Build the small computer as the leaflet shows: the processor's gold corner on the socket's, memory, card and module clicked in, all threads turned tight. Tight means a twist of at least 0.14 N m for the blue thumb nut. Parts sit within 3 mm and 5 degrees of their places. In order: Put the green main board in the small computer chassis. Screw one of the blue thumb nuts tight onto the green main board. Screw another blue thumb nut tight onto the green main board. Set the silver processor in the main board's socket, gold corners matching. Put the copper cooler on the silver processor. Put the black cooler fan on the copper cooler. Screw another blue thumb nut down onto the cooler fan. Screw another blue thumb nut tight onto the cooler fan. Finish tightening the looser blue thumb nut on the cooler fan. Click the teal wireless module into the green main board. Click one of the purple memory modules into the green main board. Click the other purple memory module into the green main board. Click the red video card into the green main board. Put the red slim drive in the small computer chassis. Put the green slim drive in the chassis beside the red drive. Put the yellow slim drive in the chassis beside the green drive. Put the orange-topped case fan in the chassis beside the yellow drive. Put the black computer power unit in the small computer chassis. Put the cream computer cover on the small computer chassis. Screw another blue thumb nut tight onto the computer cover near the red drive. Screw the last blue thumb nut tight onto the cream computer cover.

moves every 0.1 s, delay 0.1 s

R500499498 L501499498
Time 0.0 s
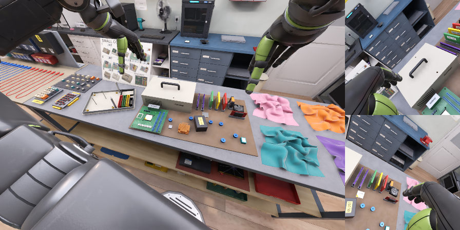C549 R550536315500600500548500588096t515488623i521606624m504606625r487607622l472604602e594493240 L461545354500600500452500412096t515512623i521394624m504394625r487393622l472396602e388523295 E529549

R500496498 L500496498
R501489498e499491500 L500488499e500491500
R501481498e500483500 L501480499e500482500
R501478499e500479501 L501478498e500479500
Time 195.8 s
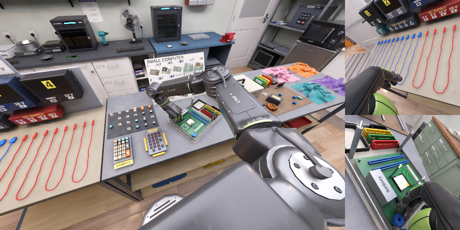C548 R503631359500600499594499467019t515526624i524561625m507559625r490540566l479539560e538553336 L356585244500600500589500455096t515512623i521394624m504394625r487393622l472396602e384578169 E472548

R501499500500503500500i500496500m499500500
R501499500500513500500i500496500
R500499499501524500500i500496500
R500499499501534500500t500504500i499499500m500497499
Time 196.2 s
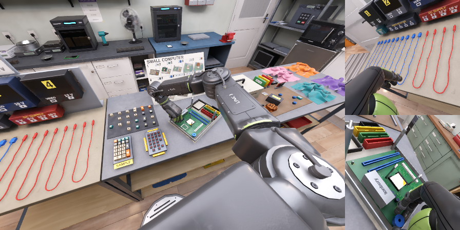C548 R503631359501600500586499449017t515526624i524557626m506559626r490540566l479539560e538554336 L356585244501600500589500455096t515512623i521394624m504394625r487393622l472396602e384578169 E472548

R500499499500542501500t501510498i498497498m500494498r500500498l500501498
R500500499500545501500t501516496i498494497m500492497r500500497l501500497e507506500
R500499499500546501500t501516495i498492497m500492496l501501497
R501499499500546501500r500500497l501501497
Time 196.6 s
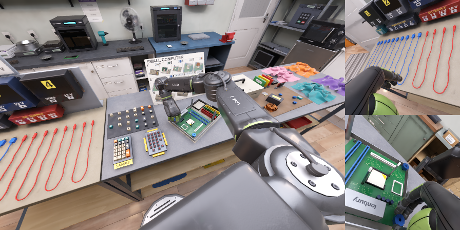C548 R502631359501600500535500406013t516529624i524557625m506557625r490540564l479539557e542557336 L356584243501600500589500455096t515512623i521394624m504394625r487393622l472396602e384578168 E472548

R501499499500545500500t500509498i499494498m500494498r500500497
R501499500500546500500r500500497l500500498
R501499500500546501500t500510497m500494497r500500497l500500498
R501499500500546501500l500500498
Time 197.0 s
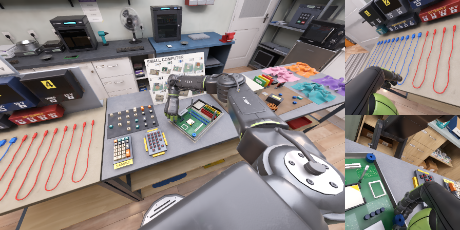C548 R502631359501600500467500406013t515529624i524557625m506557625r490540560l479540554e556558335 L356584243501600500589500455096t515512623i521394624m504394625r487393622l472396602e384578169 E472548

R501499500500546500500t501512497m499493497r500501497l500501498
R501499501500545500500t502514496i498493497m499492496l500501498
R501499501501545500500t502515496l500501498e538491488
R501499500501540501500r500501499
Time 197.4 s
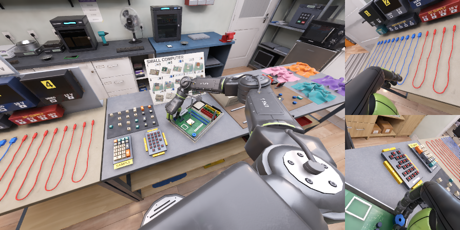C548 R502631359502600499414501449012t515529624i524557625m506557625r490541557l478541552e574557331 L356584244500600500589500455096t515512623i521394624m504394625r487393622l472396602e384578169 E472548

R501498500501533501500l500501499
R501498500500518501500
Rr499501499
R501498500501501500500t501509498i499495499m500494498
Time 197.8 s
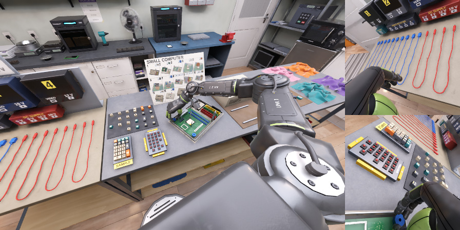C548 R501631359500600499402500478012t515530624i524557625m506557625r490542557l478542551e580555328 L356585244500600500589500455096t515512623i521394624m504394625r487393622l472396602e384578169 E472548

hold
hold
R502499500500499500500t500507498i499496498m500495497
R502499500500497500500t500502499i500499499m500498499
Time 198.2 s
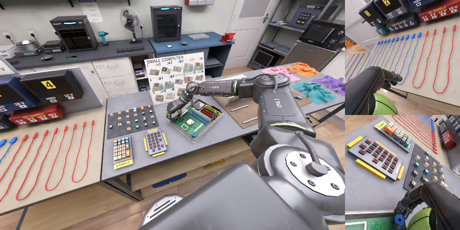C548 R502631359500600499402500478013t515529624i524558626m506558626r490542556l478542551e581555328 L356585244500600500589500455096t515512623i521394624m504394625r487393622l472396602e384578169 E472548

R501499499500487500500t500499500i500501500m500501500
R501499499500475499500t500497500i500503500m500503500
R501499499500465499500t500495500i500505500m500505500
R501500498500457500500t500494500i500509499m500510499r500500503l501498503
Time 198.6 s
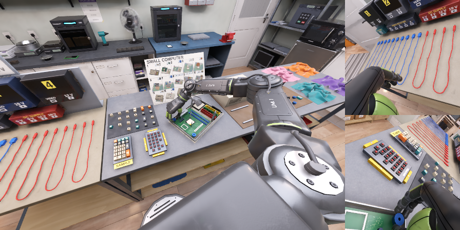C548 R502631359501600500415501447020t516527624i524562625m506561626r490542556l478542551e573557331 L356585244500600500589500455096t515512623i521394624m504394625r487393622l472396602e384578168 E472548

R501500497500453500500t500499501i499507500m500509500r500499504l500499503
R501499498500453500500i499504500m500505500r500498507l501498505
R501499499500453499500m500500501r500500504l500499503
R502499499500454499500m500499500r500500503
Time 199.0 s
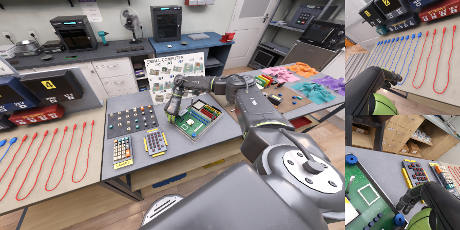C548 R502631359500600500471500404028t516525625i523568625m506569626r490541562l478540556e555559335 L356585244500600500589500455096t515512623i521394624m504394625r487393622l472396602e384578168 E472548

R502499499500454499500m500499500r500500502l500500502
R502499499501454500500r500500502e466493503
R502499500501453500500r500500502
R502499500501453499500l501500502
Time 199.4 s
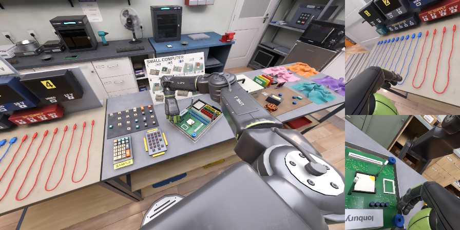C548 R503631359500600500541500409028t516525625i523568625m506568625r490541565l478540558e542557336 L356584243501600500589499455096t515512623i521394624m504394625r487393622l472396602e384578168 E472548

R501499500500453499500r500499501
R501499500500455500500r500499501
R502500500500460500500l500499501
R502500500500467500500
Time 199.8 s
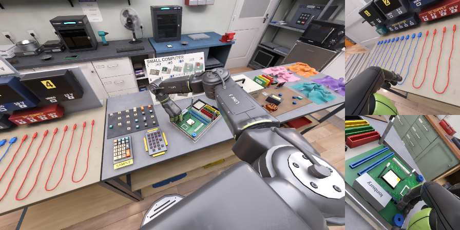C548 R503631359500600499589500454027t516525625i523568625m506568625r490540566l479539559e538553336 L356584244501600500589499455096t515512623i521394624m504394625r487393622l472396602e384578169 E472548

R501499500500481500500
hold
hold
Rt499507500i500496500m500495500
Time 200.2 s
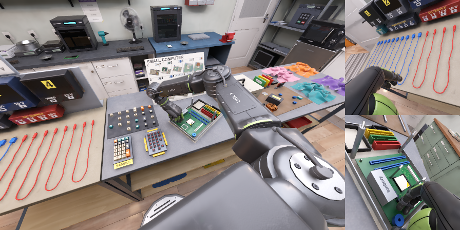C548 R503631359500600499595500470027t516525625i523568625m506568625r490540566l478539560e538552336 L356584244500600500589500455096t515512623i521394624m504394625r487393622l472396602e384578169 E472548

R502499499500501500500
R502499499500502500500t500507499i500496500m500494499
Rt500501499i500495500m500494500
R502500499500502500500t500501499m500495500
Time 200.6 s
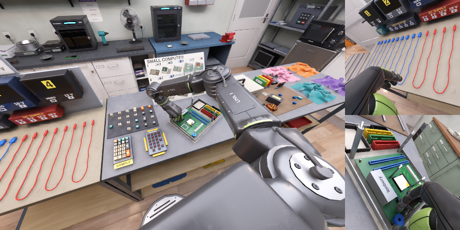C548 R503631359500600499595499468018t515529625i523563625m506561625r490540566l478539560e538552336 L356584244501600500589500455096t515512623i521394624m504394625r487393622l472396602e385578169 E472548

Ri500495500m500495500
Ri500495500m500499500
R501499500500503500500i500495500
R501499500500513500500m500501500
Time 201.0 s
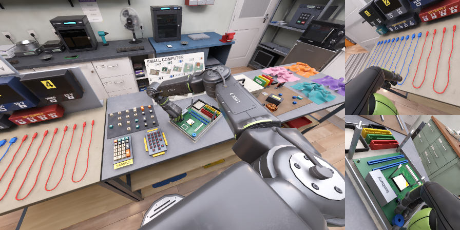C548 R503631359501600499594499465016t515527625i524558626m506559626r490540566l478539560e538553336 L356584244500600500589500455096t515512623i521394624m504394625r487393622l472396602e384578169 E472548

R501499499501524500500t501509498i499498499m500495498r500500499l501500499
R501500499501535500500t501514497i499496498m500492497r500500497l501500497
R501500499500542501500t502510497i499497498m500495498
R501499499500546501500t502511497i499495498r500500497l501500497
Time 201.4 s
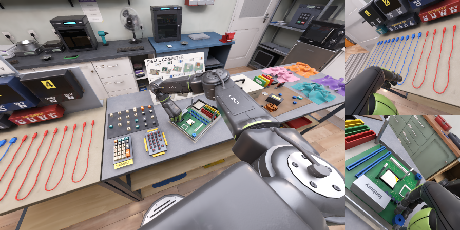C548 R503631359501600500566500425013t514529625i524558625m506558625r490540564l479539558e539556336 L356584244501600500589499455096t515512623i521394624m504394625r487393622l472396602e384578169 E472548

R501499499500546500500t502512497i499494498m499495498r500500497l501501497
R501499499500545500500t502514496m499494497
R501499499500546501500t502516496i499493498m500493497r500500497l500500498
R501499499500546501500t503517495i498492497m500492497r500501497l500500498e534499498
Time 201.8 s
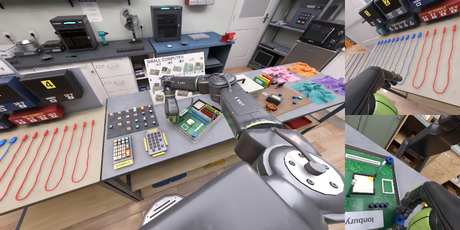C548 R502631359501600500501500400013t514530624i524558625m506558625r490540561l479540555e548559336 L356584243501600500589500455096t515512623i521394624m504394625r487393622l472396602e384578168 E472548

R501499500500546500500t503518495l500500498
R501499500500545500500i498492497r500501498l500501498
R501499500501546501500m500492496r500501498
R501499500501546501500
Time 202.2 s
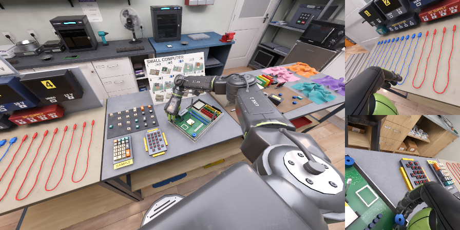C548 R502631359501600499436501423012t514530624i524558625m506558626r490541558l479540552e565558334 L356584243501600500589499455096t515512623i521394624m504394625r487393622l472396602e384578169 E472548

R501499500501545501500
R501499500500539500500r499501499l500501499
R501499500500532501500
R501499499501519501500
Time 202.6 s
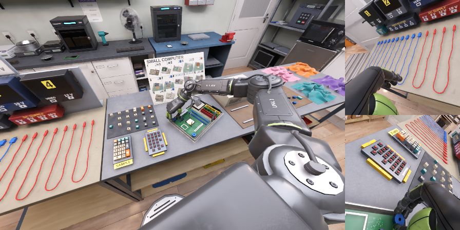C548 R502631359501600499404500473012t515531624i524558625m507558625r490542556l478541551e579556329 L356584244500600500589500455096t515512623i521394624m504394625r487393622l472396602e384578169 E472548

hold
hold
hold
Rt502508498i499495498m499495498
R501499499500497500500t499500500i500499500m500499500
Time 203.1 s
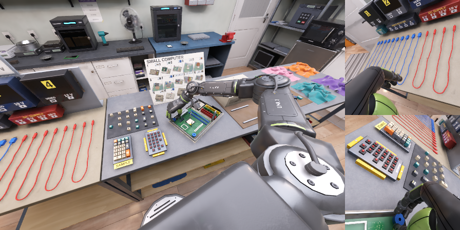C548 R502631359500600499402500478012t515531624i524558625m507558625r490542556l478541551e581555328 L356584244500600500589500455096t515512623i521394624m504394625r487393622l472396602e384578169 E472548

R501499499500487500500t500498500i500502500m500502500
R501499499500476500500t500496500i500504500m501504500
R501500499500465499500t500494499i500509499m500509499r500499502l500499501e472504511
R501499499500457499500t500495500i499509500m500510500r501497503l501497503
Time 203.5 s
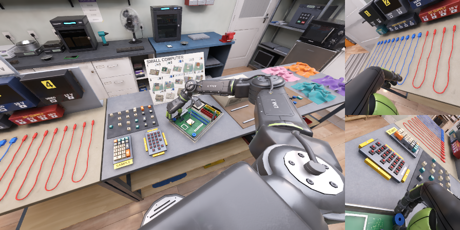C548 R502631359501600499412500453019t514527624i524561625m507562626r490542556l478541551e573557331 L356584244500600500589500455096t515512623i521394624m504394625r487393622l472396602e384578169 E472548

R501499499500454500500t501499500m500506500r500499506l501498505
R501499498500453500500i500501500m500501500r500500504l501499503
R501499498500454500500i500499500r500499503l500500502
R501499499500454500500t500501500r500500502l500500502
